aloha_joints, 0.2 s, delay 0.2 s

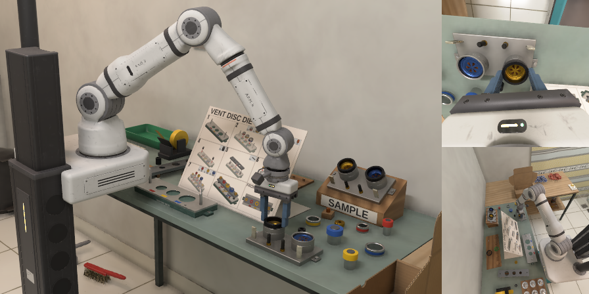R joints 67 49 98 0 33 101, 278 -516 64, 0 0 -100, -20 98 0, 55. Torso joints 572. Base. Camera -839 -1476 740, 65 69 -30, 73 -68 2
[1.172, 0.855, 1.708, 0.003, 0.581, 1.771, 0.50, 0.572, 0.000, 0.000, 0.000]

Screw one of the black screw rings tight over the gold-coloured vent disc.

[1.171, 0.855, 1.708, 0.001, 0.581, 1.753, 0.59, 0.572, 0.000, 0.000, 0.000]
